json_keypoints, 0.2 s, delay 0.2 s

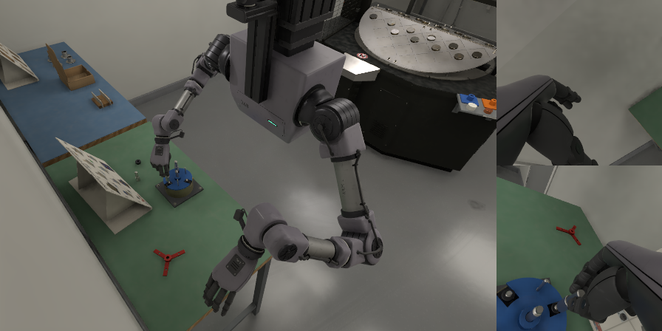R 246 -377 150, 1 2 -100, 71 70 2, 5, tips 15 36 125, 21 56 126, 5 57 125, -12 43 56, -28 40 51. L 440 269 409, 0 0 -100, -100 0 0, 96, tips 15 12 123, 26 -105 124, 5 -106 125, -16 -106 122, -40 -102 103. Base. Camera 650 517 1193, -50 -48 -72, -73 68 5
{"right": {"points": [244.8, -379.1, 270.1, 237.3, -385.6, 149.9, 255.3, -367.8, 150.4], "thumb": [14.6, 35.9, 124.6], "index": [21.2, 55.9, 125.9], "middle": [5.0, 56.7, 125.4], "ring": [-11.8, 42.9, 55.6], "little": [-27.7, 39.9, 51.1]}, "left": {"points": [440.4, 269.5, 529.3, 382.4, 269.4, 409.3, 498.4, 269.4, 409.2], "thumb": [15.0, 12.0, 123.1], "index": [25.9, -105.4, 124.4], "middle": [5.0, -106.2, 125.3], "ring": [-16.1, -106.3, 121.7], "little": [-39.7, -102.0, 103.2]}, "base": [0.0, 0.0, 0.000]}

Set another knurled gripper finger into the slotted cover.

{"right": {"points": [244.2, -376.7, 258.1, 237.7, -381.4, 138.0, 253.0, -368.5, 138.3], "thumb": [16.6, 50.9, 119.7], "index": [20.2, 46.3, 122.2], "middle": [5.0, 50.7, 122.6], "ring": [-11.6, 42.7, 55.7], "little": [-27.3, 39.4, 51.3]}, "left": {"points": [440.2, 269.6, 529.5, 382.2, 269.5, 409.6, 498.2, 269.5, 409.5]}, "base": [-0.1, -0.1, 0.000]}
